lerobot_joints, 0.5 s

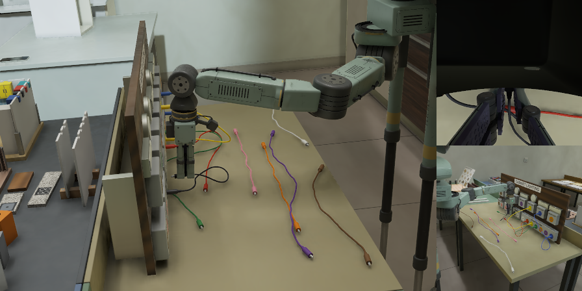R joints -57 91 80 71 -86 -96 -13, 822 230 64, 7 0 -100, -1 -100 0, 11. Torso joints 620. Base. Camera 836 1567 723, -7 -91 -41, -99 11 -7
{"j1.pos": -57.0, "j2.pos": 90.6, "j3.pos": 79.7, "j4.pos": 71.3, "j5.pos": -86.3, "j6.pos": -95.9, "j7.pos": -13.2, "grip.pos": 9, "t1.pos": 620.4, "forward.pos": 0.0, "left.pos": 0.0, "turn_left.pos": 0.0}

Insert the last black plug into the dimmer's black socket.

{"j1.pos": -55.6, "j2.pos": 90.5, "j3.pos": 79.4, "j4.pos": 68.9, "j5.pos": -85.7, "j6.pos": -95.1, "j7.pos": -12.1, "grip.pos": 0, "t1.pos": 620.4, "forward.pos": 0.0, "left.pos": 0.0, "turn_left.pos": 0.0}
